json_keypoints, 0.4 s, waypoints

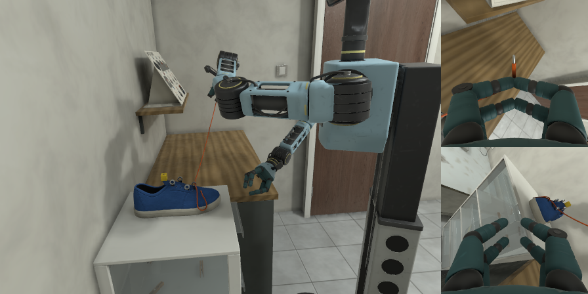R 356 -16 9, 36 88 -31, 63 2 78, 19, tips 19 -18 131, 19 18 131, -19 18 131, -19 -18 131. L 548 -218 332, 41 -64 -65, -37 -77 53, 0, tips 19 5 109, 19 -7 109, -19 -5 109, -19 5 109. Base. Camera 112 880 500, 36 -88 -33, -93 -36 -5
{"right": {"points": [312.6, -122.0, 46.2, 343.7, -16.8, -6.2, 368.0, -16.1, 24.2], "thumb": [18.6, -17.6, 131.2], "index": [18.6, 17.6, 131.2], "middle": [-18.6, 17.6, 131.2], "ring": [-18.6, -17.5, 131.2]}, "left": {"points": [498.7, -140.7, 409.9, 544.7, -225.2, 337.5, 552.0, -209.8, 327.0], "thumb": [18.6, 5.1, 108.7], "index": [18.6, -6.7, 109.4], "middle": [-18.6, -5.1, 109.1], "ring": [-18.6, 5.2, 109.4]}, "base": [0.0, 0.0, 0.000]}

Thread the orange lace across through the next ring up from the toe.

{"right": {"points": [312.5, -121.8, 46.1, 343.6, -16.7, -6.5, 368.0, -15.9, 24.0], "thumb": [18.6, -17.2, 131.2], "index": [18.6, 17.0, 131.5], "middle": [-18.6, 17.0, 131.5], "ring": [-18.6, -17.0, 131.5]}, "left": {"points": [489.3, -195.7, 457.4, 558.4, -277.4, 402.2, 561.3, -263.1, 388.4], "thumb": [18.6, -1.8, 103.0], "index": [18.6, 4.4, 100.4], "middle": [-18.6, 5.8, 100.3], "ring": [-18.6, -5.6, 100.5]}, "base": [-0.2, -0.1, 0.000]}
